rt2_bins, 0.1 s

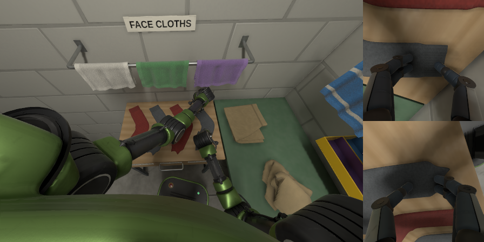R 420 -44 823, 0 0 -100, -97 23 0, 43, tips 0 -31 146, 12 29 147, -12 29 147. L 695 41 821, 0 0 -100, 75 66 0, 44, tips 0 31 145, 12 -30 147, -12 -30 147. Base. Head 14 60. Camera 99 16 1637, 48 12 -87, 24 -97 0

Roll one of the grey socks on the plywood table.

0 128 128 127 128 128 128 167 128 128 128 128 128 128 128 128 128 128 128 127 128 128 128 165 128 128 128 128 128 128 128 128 128 128 128 128 128 128
